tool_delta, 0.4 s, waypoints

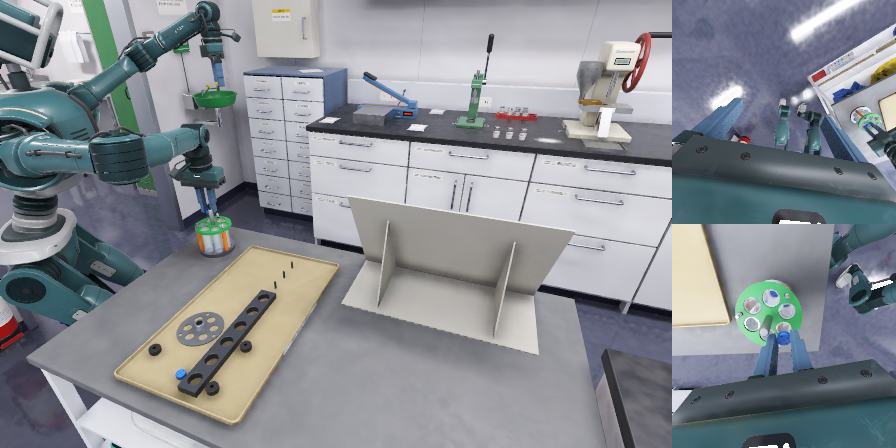R -372 471 945, 0 100 0, -98 0 20, 18. L -415 188 1381, 0 100 0, 38 0 -92, 110. Base. Camera 592, -1 49 87, 100 2 0

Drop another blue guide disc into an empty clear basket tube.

R500500524500500500498 L501500501 B500500500
